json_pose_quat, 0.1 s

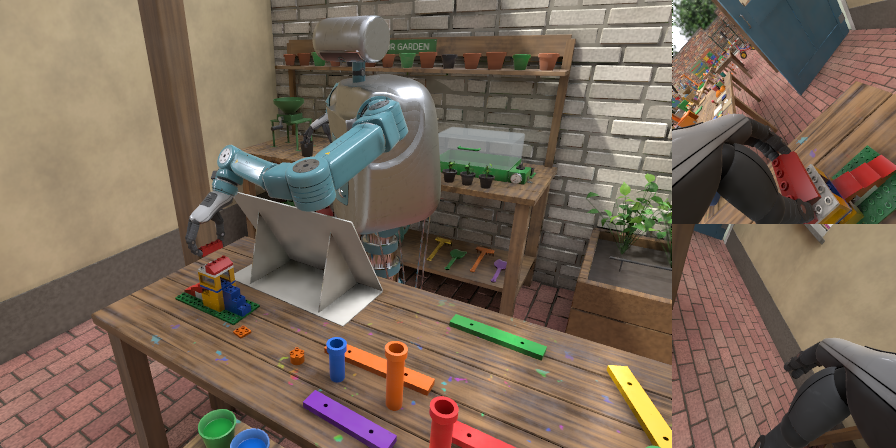R 98 -581 217, 0 -1 -100, 97 -26 0, 96, tips 15 -12 123, 21 106 124, 4 106 125. L 537 255 175, 0 0 -100, -74 -68 0, 57, tips 15 -11 125, 24 -83 125, 6 -83 125. Base. Camera 422 1293 654, -19 -90 -40, -98 21 -2
{"right": {"position": [0.098, -0.581, 0.217], "rotation": [0.003, 0.794, 0.609, -0.003], "gripper": 0.096, "thumb": [0.015, -0.012, 0.123], "index": [0.021, 0.106, 0.124], "middle": [0.004, 0.106, 0.125]}, "left": {"position": [0.537, 0.255, 0.175], "rotation": [0.001, -0.915, 0.403, -0.002], "gripper": 0.057, "thumb": [0.015, -0.011, 0.125], "index": [0.024, -0.083, 0.125], "middle": [0.006, -0.083, 0.125]}, "base": [0.000, 0.000, 0.000]}

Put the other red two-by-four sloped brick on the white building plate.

{"right": {"position": [0.098, -0.581, 0.218]}, "left": {"position": [0.537, 0.255, 0.164], "rotation": [0.001, -0.922, 0.387, -0.002], "gripper": 0.042, "thumb": [0.019, -0.052, 0.113], "index": [0.022, -0.060, 0.121], "middle": [0.006, -0.063, 0.120]}}
